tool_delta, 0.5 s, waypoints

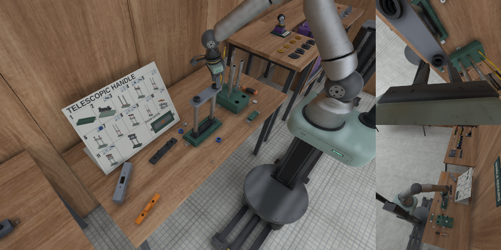R 136 650 867, 20 98 6, -28 0 96, 41. Base. Camera 1633, 0 74 67, 100 0 0

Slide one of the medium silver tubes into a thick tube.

R345622497503523529500
